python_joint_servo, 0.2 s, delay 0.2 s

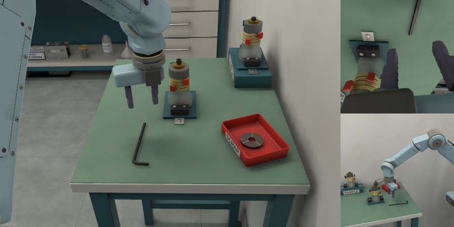R joints -5 46 -24 87 6 60 121, 628 -105 85, -1 0 -100, -27 96 0, 45. Torso joints 536. Camera 7 -191 504, 80 6 -60, 5 -100 -4
arm.servo_j([-0.080, 0.809, -0.427, 1.526, 0.105, 1.048, 2.112])
arm.gripper.move(0.045)
torso.move(0.536)

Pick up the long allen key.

arm.servo_j([-0.165, 0.811, -0.505, 1.671, 0.259, 0.931, 2.383])
